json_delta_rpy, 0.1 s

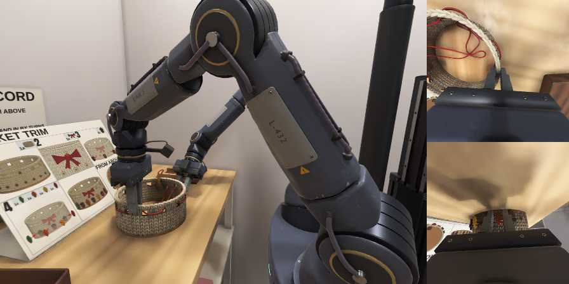R 488 -126 24, 17 69 -71, -97 25 1, 20. L 511 90 85, 0 0 -100, -9 100 0, 11. Base. Camera 213 520 347, 22 -95 -20, -97 -23 1

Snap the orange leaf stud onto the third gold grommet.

{"right": {"position": {"x": 0.5, "y": 2.2, "z": -0.8}, "grip": 0.00}, "left": {"grip": 0.00}}
